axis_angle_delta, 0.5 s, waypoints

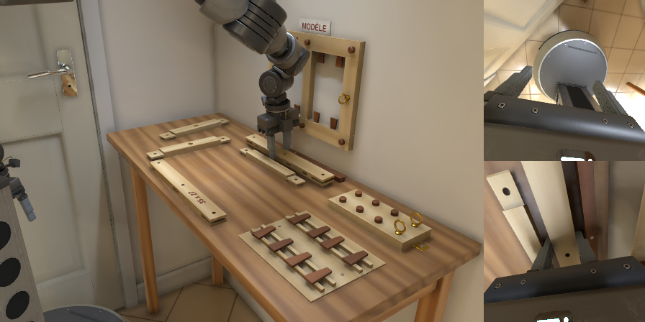R 447 -539 825, 8 -6 -100, 79 -60 10, 40. L 140 172 639, 11 -15 -98, 0 -99 15, 110. Base. Camera -589 -812 1270, 86 32 -41, 35 -94 0

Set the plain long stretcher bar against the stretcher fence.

right position: 0.0 0.0 -0.9; rotation: -0.52 0.85 -0.04 0.6; gripper: 5.5
left position: 0.0 0.0 0.0
base: 0.0 0.0 0.0
